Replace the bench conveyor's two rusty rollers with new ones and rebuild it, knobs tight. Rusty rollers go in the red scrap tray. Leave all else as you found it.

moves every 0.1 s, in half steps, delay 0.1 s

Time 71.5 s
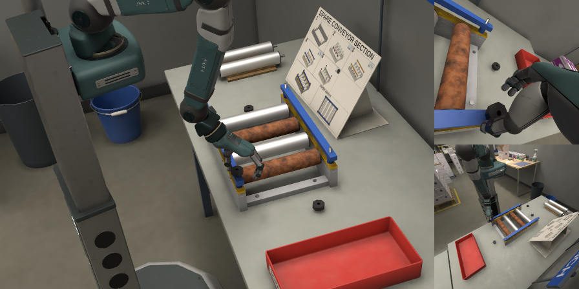C538 R482775569500600500594500465065t521502624i524582625m506583625e477637567

Rt490505500
R500500497t494506500
R501500486500504500500t497507500
R502498476501508499500t499507500
R511498474501508499500t500508500
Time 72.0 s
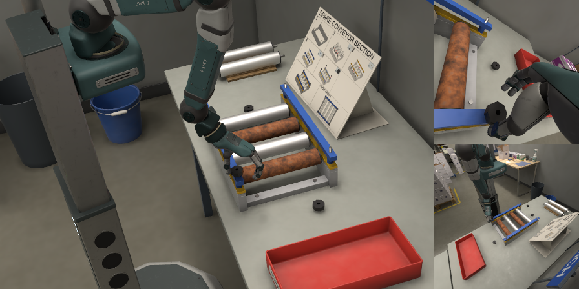C538 R481775568500600500593500463062t511505624i524582625m506583625e476637565

R519498477t501509500
R526500487t503509500
R531500498500496500500t505509500
R529500511500494500500t508509500
R525500521500492500500t511507501
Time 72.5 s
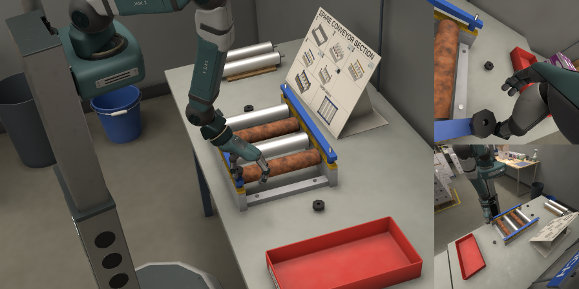C538 R487775565500600500593500463056t506512623i524582625m506583625e476635566

R512500527500492500500t513502501
R499500531500492500500t511497501
R488502528500494500500t508494501
R478502523500496500500t505491501
R470502514t502490501
